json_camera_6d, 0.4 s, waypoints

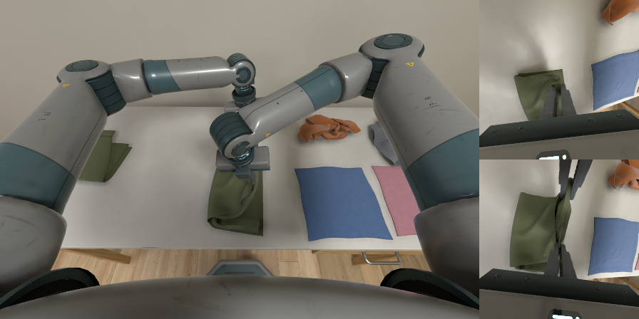R 38 58 595, 21 41 89, 98 -5 -20, 5. L 49 -55 675, 19 69 69, 98 -6 -20, 10. Base. Head 0 55. Camera 1490, 0 -57 -82
{"right": {"position": [0.038, 0.058, 0.595], "rotation": [0.033, -0.912, 0.408, 0.978, -0.055, -0.201], "gripper": 0.005}, "left": {"position": [0.049, -0.055, 0.675], "rotation": [0.101, -0.717, 0.690, 0.977, -0.059, -0.205], "gripper": 0.010}, "base": [0.000, 0.000, 0.000], "head": [0.002, 0.960]}

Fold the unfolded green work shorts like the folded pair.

{"right": {"position": [0.067, 0.076, 0.619], "rotation": [0.055, -0.913, 0.404, 0.994, 0.013, -0.106], "gripper": 0.000}, "left": {"position": [0.077, -0.037, 0.698], "rotation": [0.082, -0.717, 0.692, 0.994, 0.008, -0.110], "gripper": 0.006}, "base": [0.000, 0.000, 0.000], "head": [0.002, 0.959]}
